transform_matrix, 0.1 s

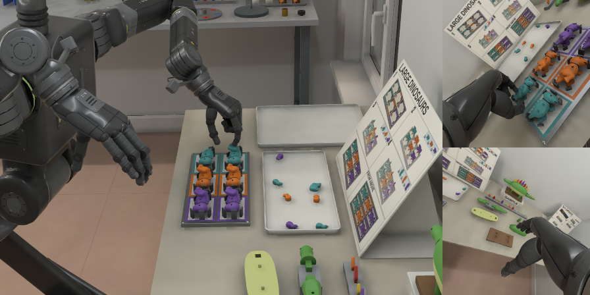R 354 -399 313, 0 0 -100, 100 0 0, 96, tips 15 -12 123, 21 106 124, 4 106 125, -13 107 122, -28 104 102. L 381 207 62, 4 -3 -100, -98 17 -5, 19, tips 15 -23 125, 14 -70 125, 6 -43 74, -9 -40 66, -22 -39 60. Base. Camera 779 -1266 827, -24 86 -46, 97 25 -4
right matrix: 0.000 1.000 0.001 0.354 1.000 0.000 0.004 -0.399 0.004 0.001 -1.000 0.313; gripper: 0.096; thumb: 0.015 -0.012 0.123; index: 0.021 0.106 0.124; middle: 0.004 0.106 0.125; ring: -0.013 0.107 0.122; little: -0.028 0.104 0.102
left matrix: -0.171 -0.984 0.044 0.381 -0.985 0.170 -0.025 0.207 0.017 -0.047 -0.999 0.062; gripper: 0.019; thumb: 0.015 -0.023 0.125; index: 0.014 -0.070 0.125; middle: 0.006 -0.043 0.074; ring: -0.009 -0.040 0.066; little: -0.022 -0.039 0.060
base: 0.000 0.000 0.000

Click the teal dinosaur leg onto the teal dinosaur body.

right matrix: 0.000 1.000 -0.002 0.355 1.000 0.000 0.003 -0.398 0.003 -0.002 -1.000 0.313
left matrix: -0.169 -0.985 0.013 0.379 -0.985 0.169 -0.022 0.208 0.019 -0.017 -1.000 0.063; gripper: 0.020; index: 0.015 -0.071 0.125; middle: 0.006 -0.044 0.074; ring: -0.010 -0.040 0.066; little: -0.021 -0.039 0.060
